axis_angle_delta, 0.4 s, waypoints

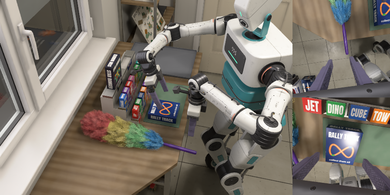R 449 -81 115, -33 16 -93, -45 -89 1, 128. L 397 223 197, 0 0 -100, -45 -89 0, 50. Base. Camera 784 1121 1255, -15 -72 -67, -98 21 -1

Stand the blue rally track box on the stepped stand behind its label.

right position: -1.0 0.4 -3.6; rotation: 0.47 0.88 0.01 7.6
left position: 0.0 0.0 0.0
base: 0.0 0.0 0.0
